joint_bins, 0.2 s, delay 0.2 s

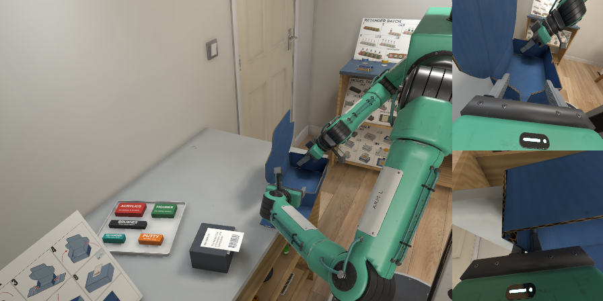R joints 35 39 -83 115 -1 -71 80, 487 -118 856, 65 7 -76, -11 99 0, 11. L joints 6 44 -39 104 109 -44 95, 432 112 899, 11 -93 -34, -99 -12 -1, 77. Torso joints 787. Base. Camera 63 1026 1649, 49 -71 -52, -85 -53 -7

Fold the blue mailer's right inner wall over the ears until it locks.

128 128 128 128 128 128 128 32 129 127 128 127 128 128 128 164 128 128 128 128
